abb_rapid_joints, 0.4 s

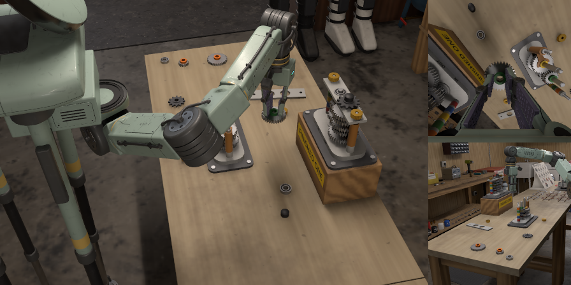R joints 60 115 -72 105 118 -99 -5, 663 -10 194, 0 0 -100, -83 56 0, 22. Torso joints 606. Base. Camera 338 -1033 1054, 11 73 -68, 98 -19 -4
MoveAbsJ [60.2,114.6,-72.2,104.6,118.5,-99.4,-4.9], vmax, fine, tool0;
g_MoveTo 22.1;
Set_torso [606.3];
Set_base [0.0,0.0,0.0];

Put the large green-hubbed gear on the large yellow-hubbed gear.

MoveAbsJ [60.3,114.9,-71.8,104.9,118.7,-99.4,-4.6], vmax, fine, tool0;
g_MoveTo 12.1;
Set_base [-20.7,12.9,0.0];
